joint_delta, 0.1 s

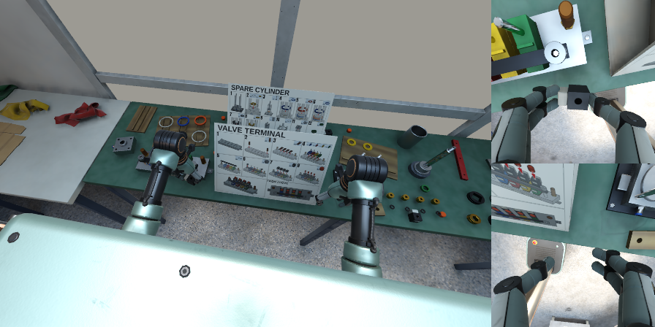R joints -1 1 113 1 -111 77, 399 -243 123, 0 0 -100, 24 -97 0, 56, tips 0 -37 145, 12 36 146, -12 36 147. L joints 1 9 103 10 -104 78, 420 284 88, 0 0 -100, -25 -97 0, 39, tips 0 28 145, 12 -28 146, -12 -28 146. Torso joints 893. Base. Camera 119 10 788, 50 9 -86, 17 -99 0

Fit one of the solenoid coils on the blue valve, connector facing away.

R500500500500500500501t500500500i500500500m500500499 L542588511594452356485t500487496i500511497m500510497 B500500500
